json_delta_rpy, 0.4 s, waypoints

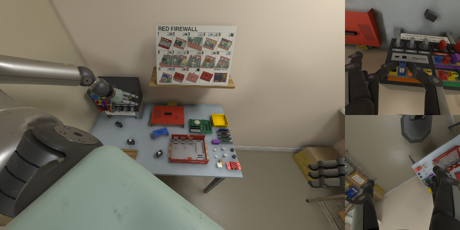R 384 -270 1329, 0 0 -100, 0 100 0, 126, tips 0 -75 145, 23 74 147, 0 74 147, -23 74 147. L 423 622 1111, 47 24 -85, -51 86 -4, 23, tips 0 21 145, 23 -89 139, 0 -20 147, -23 -88 140. Base. Camera 117 45 1656, 53 36 -76, 56 -83 0

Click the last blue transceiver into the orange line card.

{"right": {"position": {"x": 0.1, "y": 0.0, "z": 0.0}}, "left": {"position": {"x": -4.8, "y": -3.1, "z": 0.3}, "rotation": {"roll": 0.4, "pitch": -0.6, "yaw": -1.0}, "grip": 0.20, "thumb": {"thumb_x": 0.0, "thumb_y": 1.4, "thumb_z": -0.1}, "index": {"index_x": 0.0, "index_y": -12.9, "index_z": -9.6}, "middle": {"middle_x": 0.0, "middle_y": -0.9, "middle_z": 0.0}, "ring": {"ring_x": 0.0, "ring_y": -13.9, "ring_z": -10.4}}, "base": {"forward": -0.2, "left": 0.0, "turn_left": 0.0}}
